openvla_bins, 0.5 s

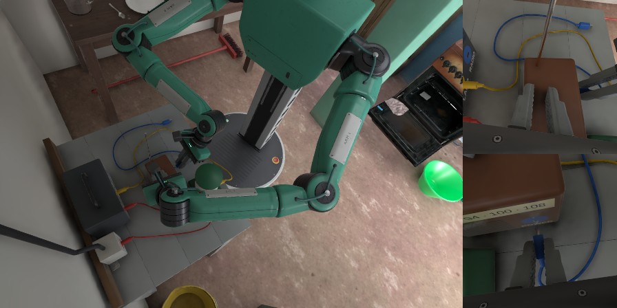R -176 31 934, -56 60 57, -56 -78 28, 12. L -223 66 820, -43 -30 85, 89 -31 34, 16. Base. Camera 923, 18 -43 -88

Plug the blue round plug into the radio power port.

127 129 127 128 128 128 0 127 129 129 128 128 128 36 128 128 128
